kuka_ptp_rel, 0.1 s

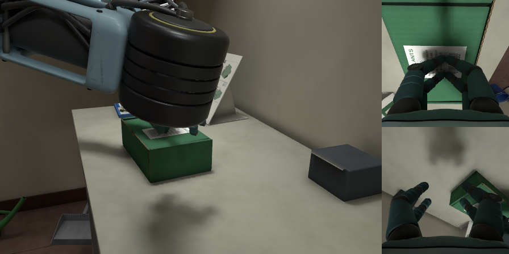R joints 63 55 -66 129 64 -97 -47, 425 -187 171, 26 -5 -96, -39 91 -15, 60, tips 19 -38 131, 19 38 131, -19 38 131, -19 -38 131. L joints 95 9 -111 77 -81 71 -126, 491 -1 100, 0 0 -100, -98 20 0, 0, tips 19 6 130, 19 -7 131, -19 -8 130, -19 6 130. Torso joints 698. Base. Camera 55 -721 391, 56 76 -33, 80 -59 1

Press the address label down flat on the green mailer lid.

R: GRIP(59.9)
L: PTP_REL {A1 0.49, A2 0.34, A3 0.18, A4 0.75, A5 0.15, A6 0.28, A7 0.32}
